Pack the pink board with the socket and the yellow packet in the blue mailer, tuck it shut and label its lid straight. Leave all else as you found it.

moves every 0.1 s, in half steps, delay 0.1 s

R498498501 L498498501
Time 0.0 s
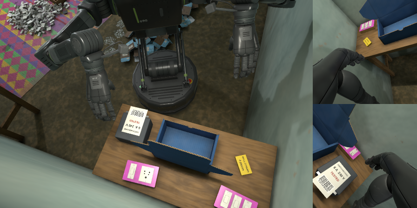C564 R437666325500600500505500400096t515488623i521606624m504606625r487607622l472604602e373659378 L545666358500600500495500600096t515512623i521394624m504394625r487393622l472396602e598657424

R500494503 L498494504
R498484504e498480507 L498484504e496496495
R499470506497500500500e495462514 L498470504e495488496
R498458507e494448519 L498460504497500500500e494476499
R498454507e499444518 L498454507e492470499
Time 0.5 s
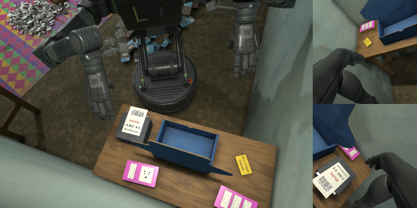C564 R437663325500600500505500400096t515488623i521606624m504606625r487607622l472604602e373655379 L545663358500600500495500600096t515512623i521394624m504394625r487393622l472396602e597656423

R497444502e503438518 L498446504e489464496
R498444501e505438516 L498442501e489460496
R498454501e504448515 L498452501e493462500
R498462501e502456513 L498462501e494466502
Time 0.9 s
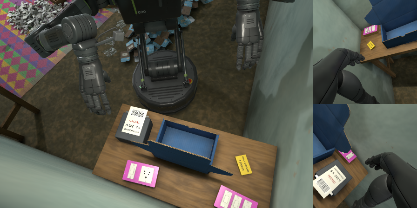C564 R437653326500600499505499400096t515488623i521606624m504606625r487607622l472604602e373642383 L545652359500600499495501600096t515512623i521394624m504394625r487393622l472396602e596648423

R498464501e502458513 L498464501e495468504
R498460501e502454513 L498458501e492464503
R500454503e504448515 L498454504e494460505
R497452502e504444515 L500452503e494456505
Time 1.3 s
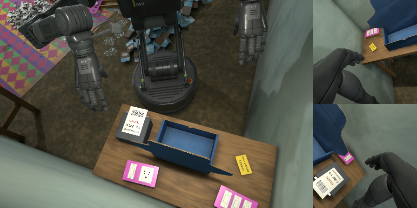C564 R437645326500600499505499400096t515488623i521606624m504606625r487607622l472604602e374633385 L545645359500600499495501600096t515512623i521394624m504394625r487393622l472396602e594641424

R498454501e502446513 L498452501e494456505
R498454501e502446513 L497452500e494456502
R498456501e503452510 L497456500e493462500
R498454501e503450510 L498456501e493462500
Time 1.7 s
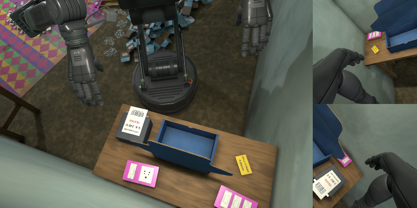C564 R437635326500600499505499400096t515488623i521606624m504606625r487607622l472604602e374619389 L545634359500600499495501600096t515512623i521394624m504394625r487393622l472396602e593631425

R498454501e504448509 L498454501e494458502
R498456501e503450508 L498454501e494458502
R498458501e503452508 L498456501e494458502
R498452501e503446508 L498450501e493458500
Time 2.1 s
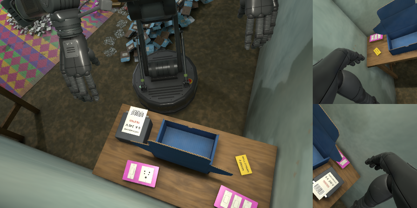C564 R437627326500600499505499400096t515488623i521606624m504606625r487607622l472604602e375612390 L545627358500600499495501600096t515512623i521394624m504394625r487393622l472396602e592624425

R498452501e502444506 L498452501e494460499
R498450501e504446505 L498452501e492460496
R497450500502500499500e504446505 L498450501502500499500e494458495
R498458501e502452503 L498456501e494464495
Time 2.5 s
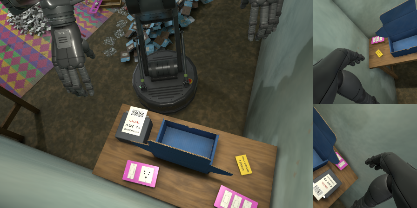C564 R437616325500600499505499400096t515488623i521606624m504606625r487607622l472604602e375598392 L545616358500600499495501600096t515512623i521394624m504394625r487393622l472396602e591614425

R498466501e500458503 L497464502e496468498
R498472501e497464502 L497472502e497476500
R497482502e497474502 L498480501e496488495
Le496502495
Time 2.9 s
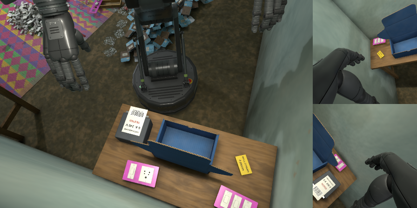C564 R437610325500600500505500400096t515488623i521606624m504606625r487607622l472604602e375591392 L545610358500600500495500600096t515512623i521394624m504394625r487393622l472396602e590609424

hold
hold
hold
hold
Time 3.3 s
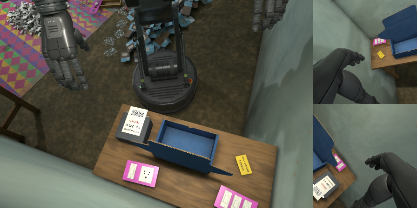C564 R437610325500600500505500400096t515488623i521606624m504606625r487607622l472604602e375591393 L545609358500600500495500600096t515512623i521394624m504394625r487393622l472396602e590609424

hold
L496500501
L490506497500504500500
L481516492499508498500e493520490
L471528484496512498500e485530484
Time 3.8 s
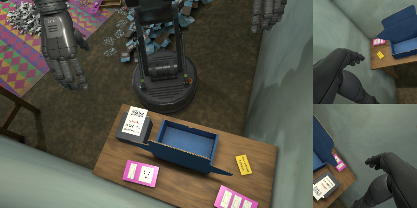C564 R437610325500600500505500400096t515488623i521606624m504606625r487607622l472604602e375591393 L544610357500600500496500600096t515512623i521394624m504394625r487393622l472396602e589610424

L459540476495518496500e479542478
L450550473493522498500e473552478
L440562470492526496500e468566477
L432572473490528497500e459580478
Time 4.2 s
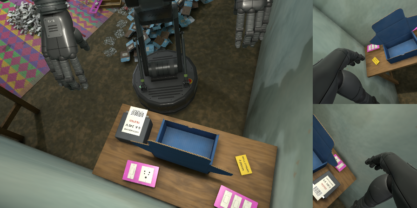C564 R437610325500600500505500400096t515488623i521606624m504606625r487607622l472604602e375591393 L534621351502600495512504599096t515512623i521394624m504394625r487393622l472396602e584621419

L426580475487528500500e455590486
L423584481487528502500e452598496
L425586487485526504500e446604505
L427586493486524505500e442608516
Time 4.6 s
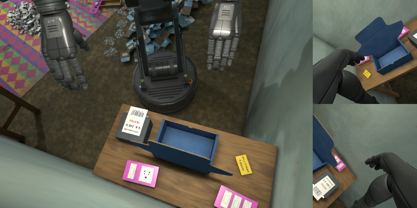C564 R437610325500600500505500400096t515488623i521606624m504606625r487607622l472604602e375590393 L521636346500599488529511595096t515512623i521394624m504394625r487393622l472396602e577635417

R500496503 L432586499485522506500e437610530
L441584504485518506500e437606542
L450580510485512506500e437600552
L461574514486506505500e437590560
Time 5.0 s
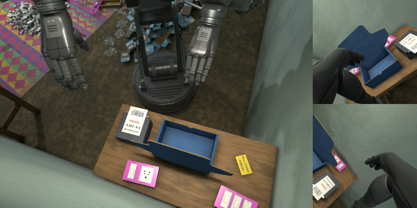C564 R437610325500600500505500400096t515488623i521606624m504606625r487607622l472604602e375590393 L508654345494597478541522588096t515512623i521394624m504394625r487393622l472396602e565656422

L469566518488504504500e440578563
L477560520490502503500e444566562
L486552518490498500500e452554559
L493546518493498500500e458544554
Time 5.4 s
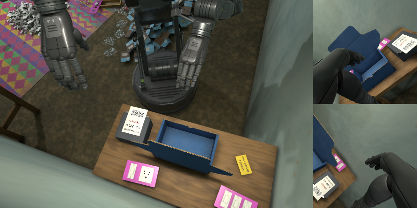C564 R437610325500600500505500400096t515488623i521606624m504606625r487607622l472604602e375590393 L502667348491595471542531585096t515512623i521394624m504394625r487393622l472396602e553673434

L496536515494498499500e466532545
L500526513497498500500e475522534
L499514508497498500500e484512519
hold
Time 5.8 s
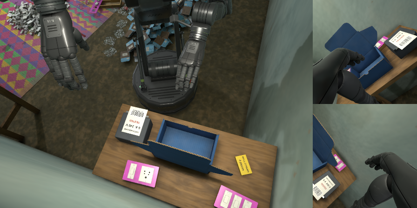C564 R436610325500600500505500400096t515488623i521606624m504606625r487607622l472604602e375590393 L501674350492594467541533585096t515512623i521394624m504394625r487393622l472396602e545680444

hold
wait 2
L501498504
L501496504
L501496504
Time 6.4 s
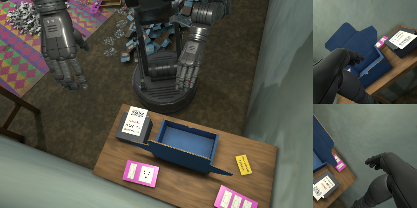C564 R437610325500600500505500400096t515488623i521606624m504606625r487607622l472604602e375591392 L501674351492594467541534585096t515512623i521394624m504394625r487393622l472396602e545680445

hold
hold
hold
B505504498
B516511493
